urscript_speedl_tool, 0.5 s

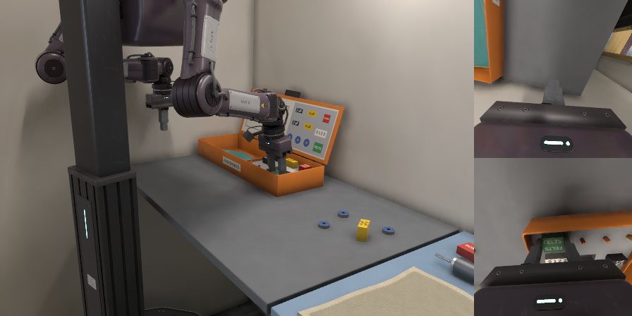R 128 420 1248, 13 99 8, -52 0 85, 41. L -258 326 1478, 0 100 0, -76 0 -65, 0. Base. Camera 1278, 0 29 96, 100 -1 0

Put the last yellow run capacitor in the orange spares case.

speedl(in_tool([-0.001, 0.000, -0.006, 0.00, 0.00, 0.00]), a=5) # right
rq_move(124) # right
speedl(in_tool([0.000, 0.000, 0.000, 0.00, 0.00, 0.00]), a=5) # left
rq_move(247) # left
set_base([0.000, 0.000, 0.000])
